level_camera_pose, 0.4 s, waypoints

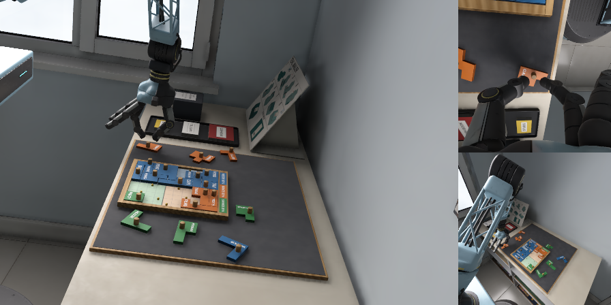R -155 638 1562, -7 100 0, -100 -7 -1, 20, tips 0 -22 176, 30 123 159, 0 21 179, -30 124 158. Base. Camera 706, 6 39 92, 99 -15 0
R461659641493600500400493499020t500500500i500500500m500500500r500500500 B500500500

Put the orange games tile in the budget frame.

R461665641493600500400493498020i500502498m500499500r500501499
